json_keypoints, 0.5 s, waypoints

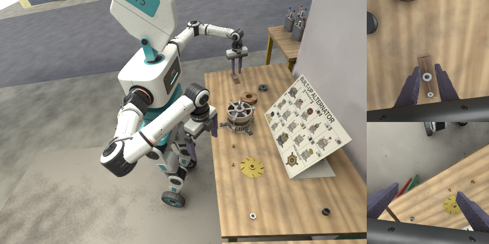R 359 -299 248, 0 0 -100, 40 91 0, 128. L 397 473 90, 0 0 -100, -92 -39 0, 32. Base. Camera 521 -756 887, -32 63 -71, 94 29 -16
{"right": {"points": [359.2, -299.3, 368.3, 329.3, -366.9, 248.2, 389.0, -231.5, 248.3]}, "left": {"points": [396.5, 472.9, 210.5, 373.1, 462.5, 90.4, 420.7, 482.6, 90.5]}, "base": [0.0, 0.0, 0.000]}

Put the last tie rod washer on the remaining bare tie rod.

{"right": {"points": [358.8, -299.5, 368.5, 328.9, -367.2, 248.5, 388.7, -231.8, 248.5]}, "left": {"points": [363.7, 567.7, 173.6, 340.0, 557.1, 53.6, 387.4, 577.7, 53.6]}, "base": [0.1, 0.0, 0.000]}
